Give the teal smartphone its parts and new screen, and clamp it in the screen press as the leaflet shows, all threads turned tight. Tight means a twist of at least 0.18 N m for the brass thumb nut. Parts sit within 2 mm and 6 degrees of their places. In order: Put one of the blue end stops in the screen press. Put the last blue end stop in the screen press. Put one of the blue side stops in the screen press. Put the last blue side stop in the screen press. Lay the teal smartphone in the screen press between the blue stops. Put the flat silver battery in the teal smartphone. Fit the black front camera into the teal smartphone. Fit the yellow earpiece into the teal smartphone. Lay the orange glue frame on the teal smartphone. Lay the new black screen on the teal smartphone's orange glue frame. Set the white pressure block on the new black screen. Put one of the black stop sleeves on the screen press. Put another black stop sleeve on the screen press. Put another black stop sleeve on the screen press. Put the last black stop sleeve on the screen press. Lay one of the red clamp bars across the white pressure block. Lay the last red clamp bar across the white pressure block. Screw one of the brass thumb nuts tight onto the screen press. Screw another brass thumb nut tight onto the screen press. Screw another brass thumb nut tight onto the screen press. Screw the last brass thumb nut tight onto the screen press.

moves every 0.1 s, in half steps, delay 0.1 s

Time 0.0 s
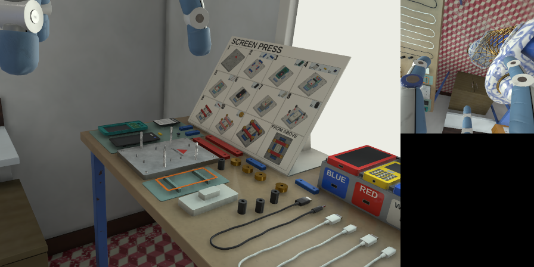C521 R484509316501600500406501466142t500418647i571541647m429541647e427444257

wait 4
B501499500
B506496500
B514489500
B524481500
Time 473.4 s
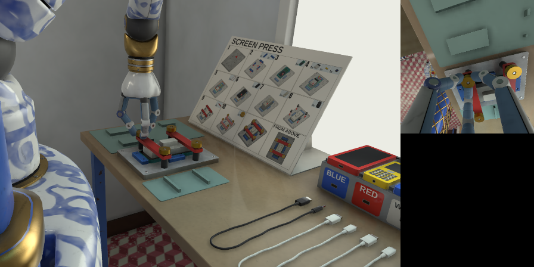C521 R469578451500600501598500482018t500484646i517506646m487511645e484461392

R501498502500520500500
R501498502500516500500i464485473m528479477
R501498502500512500500
R501498502499508498500i464486473m527477477
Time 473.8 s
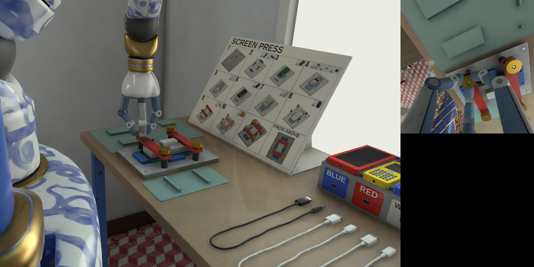C521 R469578452500600501595501468018t500485646i517505646m487513645e483461392

R500498500499504498500i465487474m528476476
R500498500500502500500
Rt500524485i467490476m525476478
Rt501519490i472494484m518479485
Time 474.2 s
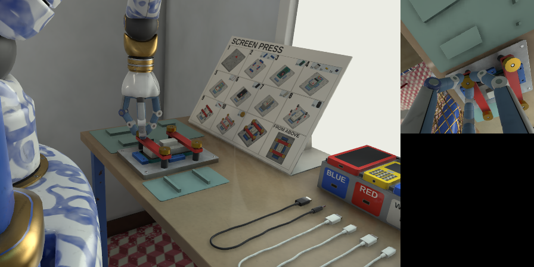C521 R469578452500600501593500464017t500485645i516504645m487513645e483460393

Ri472495484m518478485
Rt501519490
Rt501521488i469493480m522476481
R499498498t501524486i467491477m525474478
R499498496t501527483i464490473m528473474
Rt501526483m527473474
Rt501526483i463491473m527472474
Rt501526484
hold
R499496496500506500500
R499496496500512500500
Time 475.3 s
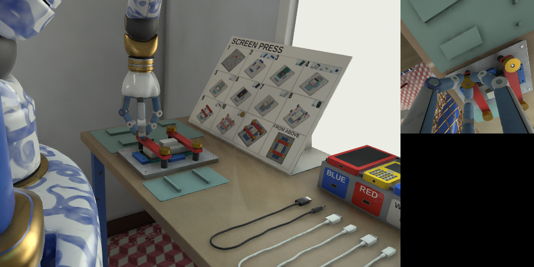C521 R469578452500600501593500465017t500485645i515505645m486512645e483460392

R499496496500518500500t501526484i463492473m526471474
R499496496500524500500
R499496496500524500500
R499496496500520500500t501525484i462494473m526469473
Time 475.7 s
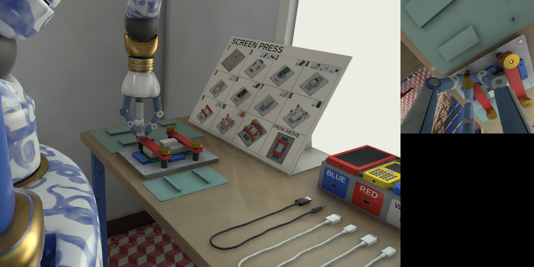C521 R469578452500600501589500454017t500485645i515505645m486512645e481460393

R499496496500516500500
R499496496500512500500t501525484i461496473
R499498496500510500500
R499498496500510500500t501525484i461497473m524468473
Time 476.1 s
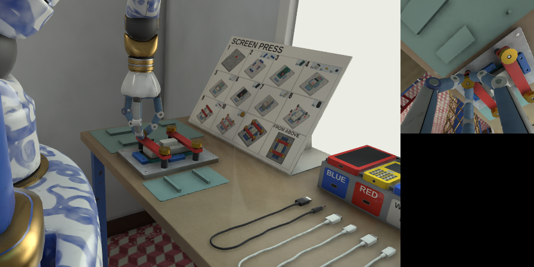C521 R469578452500600501583501445017t500485645i515504645m486512645e480459393

Rt501525484
Rt501525484i461498473m524467473
Rt501525485i461499474
Rt501525485
Rt502525485m524466473
Rt501513493i477496487m517483487
Rt500500499i499500500m501500500
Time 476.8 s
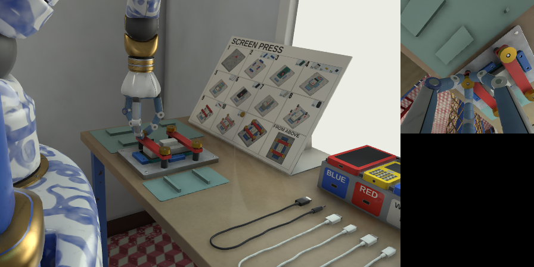C521 R469578452500600501582501442017t500485645i515504645m486512645e480459393

Rt500499500i500501500m499500500
Rt500499500i500502500m498500500
Rt500499500i500503499m497500500
Rt500498500i500503499m497500500
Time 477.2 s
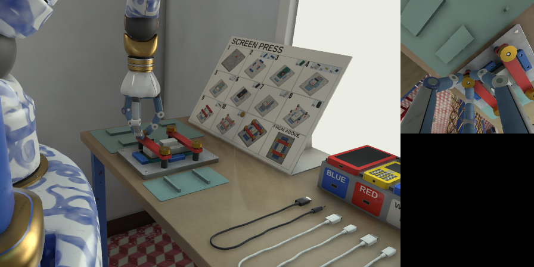C521 R469578452500600501581501442022t500483646i519503646m485514646e480459393

Rt500493500i503506500m494501500
R500498500i504507501m495500501
Ri504508501m496499501
Rt500498501i501504501
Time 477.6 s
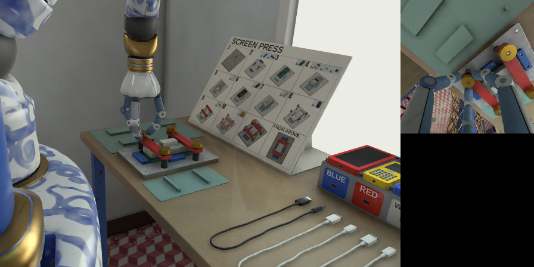C521 R469578452500600501581501441031t500477646i521509646m480514646e480458393

R500492500
R500476500i499500500
R500458500
R500444500
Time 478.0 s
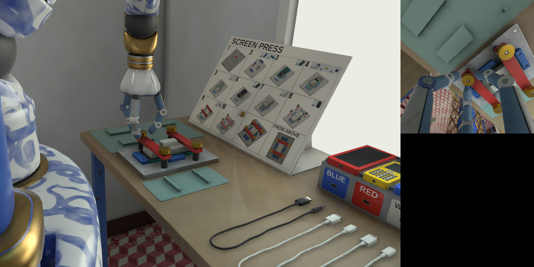C521 R469576452500600501581501441035t500475647i523513647m478513646e479457392

R500438500
R500436500
R500444500
R500460500
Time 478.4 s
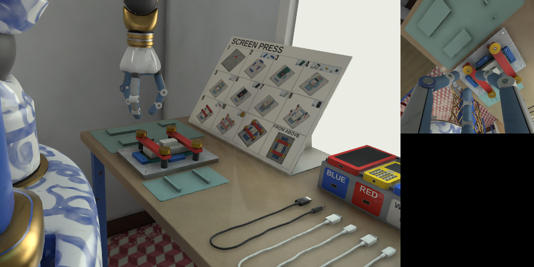C521 R469563452501600502581501441035t500475647i522513647m478513646e476452385

R499478502
hold
R500498500
hold
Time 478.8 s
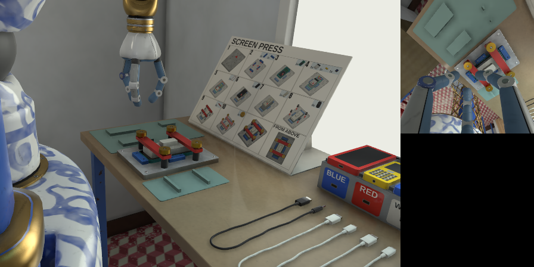C521 R469557452501600502581500441035t500475647i522513647m478513646e474450383

hold
hold
hold
R501502502
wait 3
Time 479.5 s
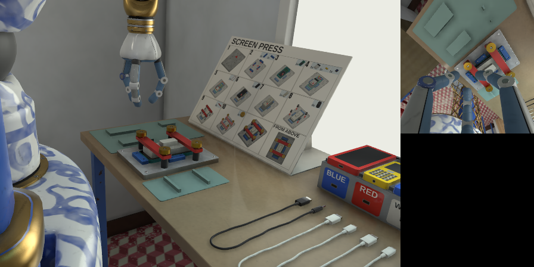C521 R469558452500600501581500441035t500475647i522513647m478513646e475450383

hold
hold
hold
hold
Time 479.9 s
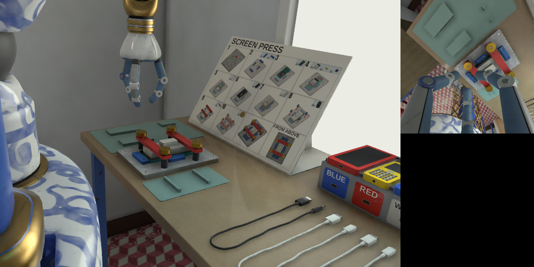C521 R469558452501600501581500441035t500475647i522513647m478513646e475450383

hold
hold
hold
hold
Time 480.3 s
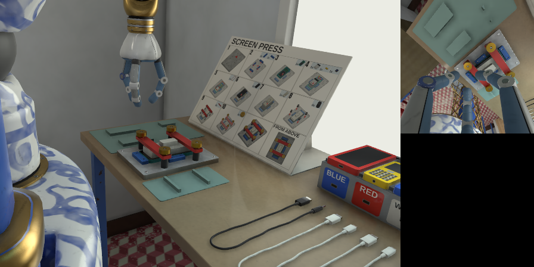C521 R469557452501600501581500441035t500475647i522513647m478513646e475450383

done
